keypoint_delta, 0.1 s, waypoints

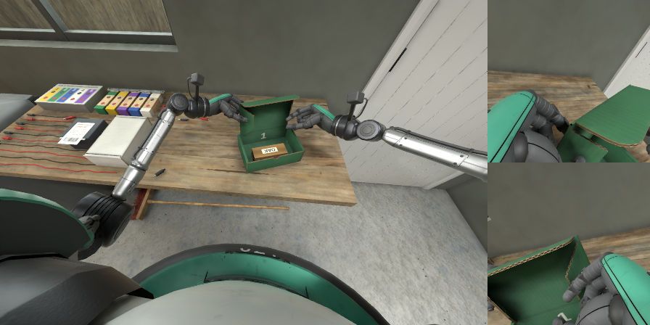R 152 373 418, -86 50 11, 13 0 99, 10, tips 15 29 124, 15 65 125, 6 43 74, -10 40 66, -22 39 60. L 5 373 453, 84 50 -22, -25 -1 -97, 12, tips 16 -27 124, 16 -66 125, 6 -43 70, -10 -40 63, -22 -39 57. Base. Head 8 53. Camera 528, -1 82 57, 100 1 0

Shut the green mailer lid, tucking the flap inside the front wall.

R501500502501502509499501496t500504500i500495500m500500499r500500500l500500500 L500503500504501515497500491t498492499i500507499m500500499r500498497l501499498 B500500500 E499500
